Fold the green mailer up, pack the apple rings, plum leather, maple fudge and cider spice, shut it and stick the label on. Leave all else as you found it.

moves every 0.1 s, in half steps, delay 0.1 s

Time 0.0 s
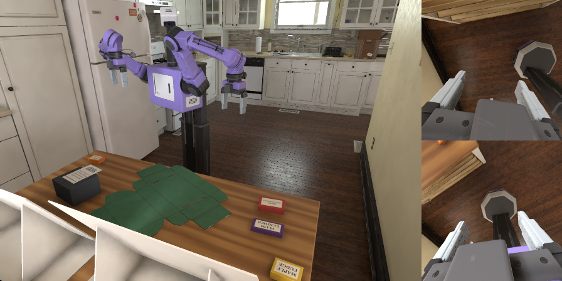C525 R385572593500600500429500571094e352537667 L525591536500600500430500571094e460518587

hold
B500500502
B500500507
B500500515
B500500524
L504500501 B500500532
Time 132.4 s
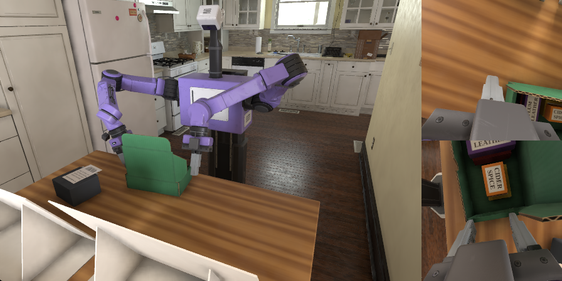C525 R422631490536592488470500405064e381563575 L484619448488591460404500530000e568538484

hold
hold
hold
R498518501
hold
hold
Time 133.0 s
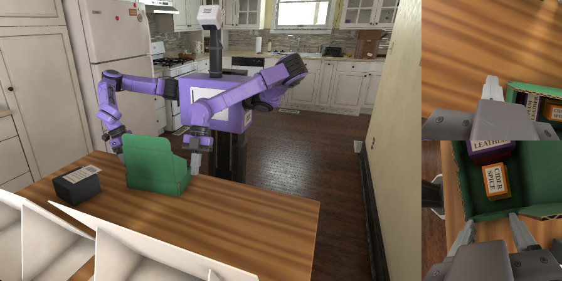C525 R422631490537592488470500405064e381563575 L484619449487591460405500530000e568538484

L498502494
hold
hold
hold
L486502497
L476502499
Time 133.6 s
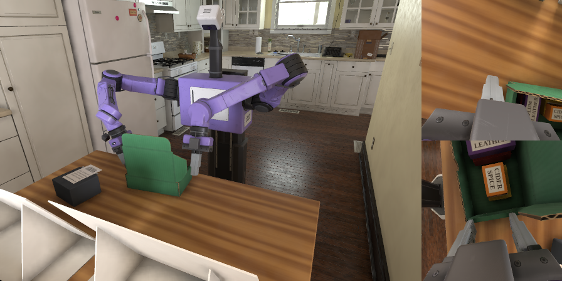C525 R422631490537592488470500405064e381563575 L484619448487591460405500530000e567538484

L476502504
L482500510
L491500515
L494502522
L495504528
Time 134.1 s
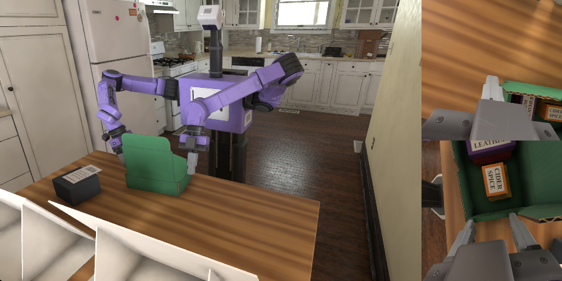C525 R422631490537592488470500405064e381563575 L481619451487590459405500530000e564537485

L494502533e500494504
L488502538
L482502540
L473502540
L468502537
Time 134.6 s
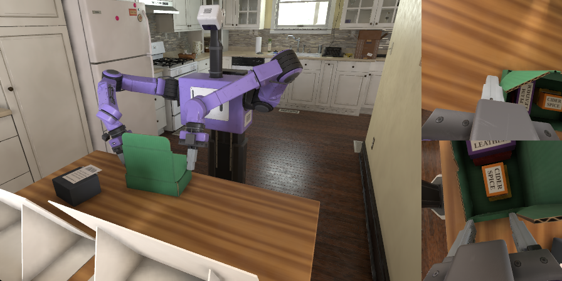C525 R422631490537592488469500405064e381563576 L479619459487590459405500530000e562535486

L462502533
L460502530e463496505
L462502523
L465502515
L466502506
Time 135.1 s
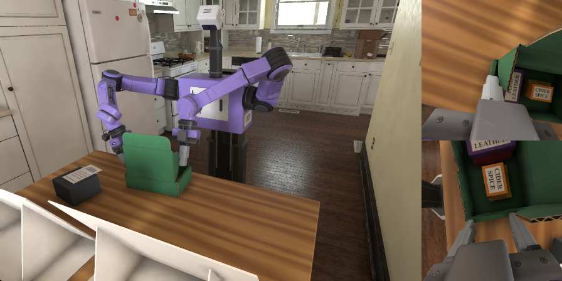C525 R422631490537592488469500405064e381563576 L472619465487591459405500530000e554533488

L464500498
L466500491
L465500484
L468502476
L470502471e483518490
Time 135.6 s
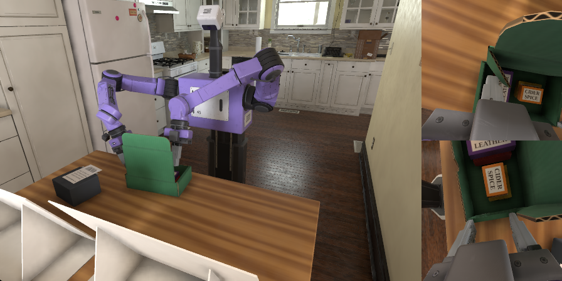C525 R422631490537592488469500405064e381563576 L464619464487591460405500530000e547535488

L475502467
L479502466
L483502470
L487502475
L493502483
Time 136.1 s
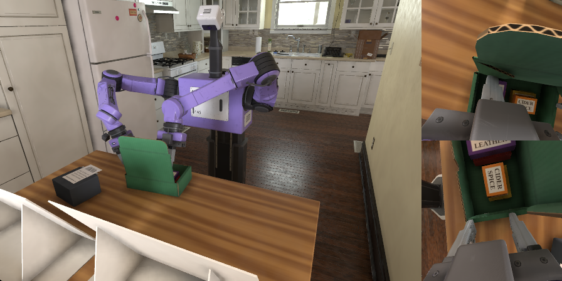C525 R422631490537592488469500405064e381563576 L460619457487591460405500530000e544538486

hold
hold
hold
L514502529506498498500
L529500559512498497500e526484504
L543500582519500494500e536484504
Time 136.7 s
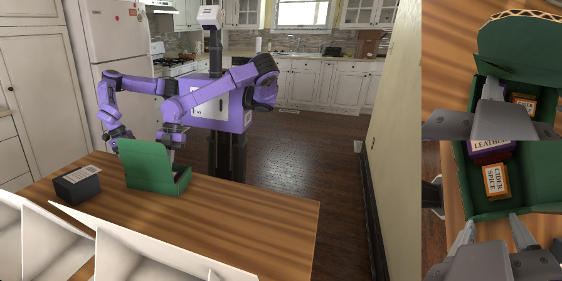C525 R422631490537592488469500405064e381563576 L461619460488591461405500530000e546536486

L542498578525504492500e539492499
L522478552523524488500e532500493
L497454523516546487500e523510488
L480436504509562485500e513516486
L477432497507568486500
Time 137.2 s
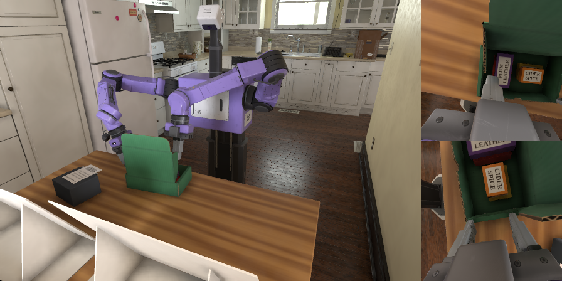C525 R422631490537592488469500405064e381563576 L467613472490597477411502546000e553537485

L477432497507568486500
L477434497506568489510
L476432495506568489500e482512494
L476434495506568489517e476512495
L476434495505568487500e467512499
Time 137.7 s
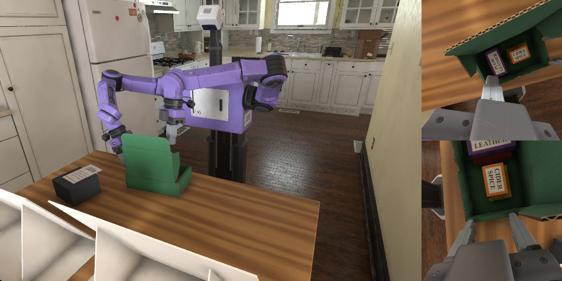C525 R422631490537592488469500405064e381563576 L462597472489599487449505586000e550540483

L475438493505566487526e460508502
L473444483505566487500e451512503
L469456468505566487500e441518505
L462474447506568489500e424530506
L458488431506564489500e411540511
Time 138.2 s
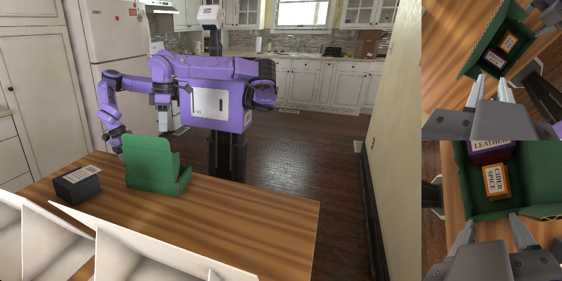C525 R422631490537592488469500405064e381563576 L456584468495600496500504600026e538543484

L465500437505550491500
L477504456502532495500
L488504477
hold
hold
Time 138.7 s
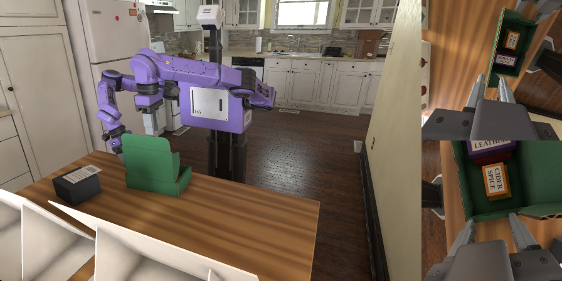C525 R422631490537592488469500405064e381563576 L451583458499600501530500595026e527548486

hold
hold
L496526495499502498500
L493550494497502499500
L494566496492502501500
